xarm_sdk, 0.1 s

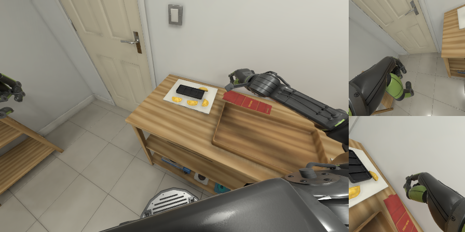R 515 -443 151, 40 -26 -88, 88 -18 45, 0, tips 33 78 94, 28 107 124, 5 40 64, -10 38 59, -22 37 54. L 401 330 291, 1 1 -100, -100 0 -1, 15, tips 17 -26 107, 18 -68 108, 6 -43 74, -10 -40 66, -22 -39 60. Base. Head -14 50. Camera 95 -19 510, 62 -15 -77, -24 -97 0
right.set_servo_cartesian([514.9, -443.4, 151.2, 153.0, 9.1, 74.0])
right.set_gripper_position(0)
right.move_thumb(32.6, 77.7, 94.1)
right.move_index(28.2, 106.7, 123.8)
right.move_middle(5.5, 40.3, 64.0)
right.move_ring(-9.7, 37.7, 58.9)
right.move_little(-22.2, 37.4, 54.4)
left.set_servo_cartesian([401.5, 330.1, 291.2, -179.6, 0.4, -90.1])
left.set_gripper_position(131)
left.move_thumb(17.3, -25.7, 106.5)
left.move_index(17.5, -67.6, 107.7)
left.move_middle(6.3, -43.5, 74.4)
left.move_ring(-9.8, -40.4, 65.8)
left.move_little(-21.6, -39.0, 59.8)
base.move(0.0, 0.0, 0.0)
head.move(-13.9, 49.9)

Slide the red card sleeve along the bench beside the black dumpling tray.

right.set_servo_cartesian([493.8, -446.6, 125.3, 160.7, 2.8, 66.8])
right.move_thumb(32.6, 77.7, 94.0)
right.move_index(28.7, 110.7, 121.4)
right.move_middle(5.4, 40.3, 63.9)
right.move_ring(-9.7, 37.8, 58.8)
right.move_little(-22.1, 37.4, 54.3)
left.set_servo_cartesian([401.5, 330.3, 291.2, -179.7, 0.4, -90.1])
left.set_gripper_position(129)
left.move_thumb(17.4, -25.4, 106.8)
left.move_index(17.5, -67.7, 107.8)
left.move_middle(6.3, -43.5, 74.5)
left.move_ring(-10.0, -40.5, 65.6)
left.move_little(-21.3, -39.1, 59.5)
base.move(-0.1, -0.2, 0.0)
head.move(-13.8, 49.9)
